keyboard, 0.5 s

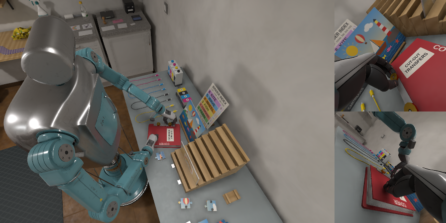R -69 983 494, 21 86 47, 35 -51 78, 0, tips 15 47 122, 24 51 126, 6 50 125. L 28 973 616, 1 100 0, -100 1 5, 18, tips 16 -30 124, 25 -64 126, 6 -62 125. Base. Camera 1020, 1 80 59, 100 -1 0

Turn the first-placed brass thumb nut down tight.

R> thumb -2 -7 1 index 2 4 2 middle -1 4 2 L> e19 x16 thumb 0 -4 -2 index -1 4 -1 middle 0 2 -1
